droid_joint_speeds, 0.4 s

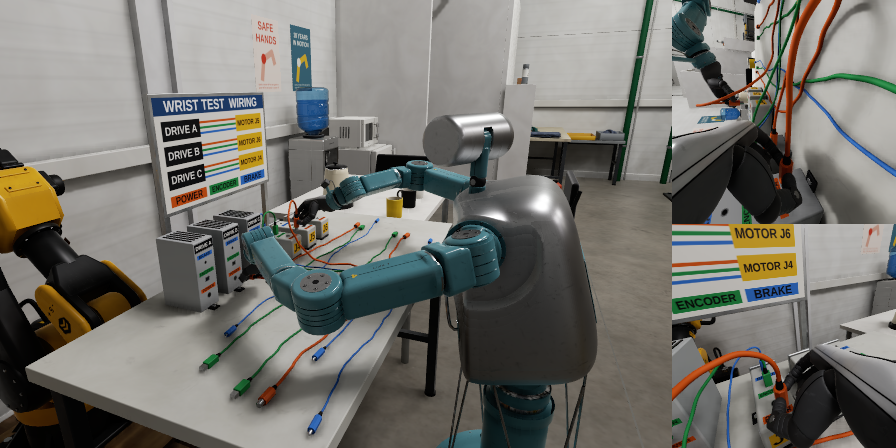R joints 114 37 -96 101 41 -62 136, 712 -113 117, 48 57 -67, 77 -64 0, 5, tips 17 32 107, 18 59 108, 7 45 63. L joints 93 42 -72 84 88 -43 -70, 716 161 44, 69 -1 -72, 1 100 0, 6, tips 18 -32 107, 18 -60 108, 7 -45 63. Torso joints 141. Base. Camera 48 1043 530, 39 -87 -30, -91 -41 -2

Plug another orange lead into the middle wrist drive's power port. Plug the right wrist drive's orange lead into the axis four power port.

[-0.05, -0.18, -0.06, -0.36, 0.02, 0.17, -0.09, 1.00, 0.000, 0.000, 0.000, 0.000, 0.000, 0.000, 0.000, 0.000, 0.000, 0.00, -0.12, -0.03, -0.26, 0.15, 0.07, -0.27, 1.00, 0.000, 0.000, 0.000, 0.000, 0.000, 0.000, 0.000, 0.000, 0.000, 0.001, 0.000, 0.000, 0.000]
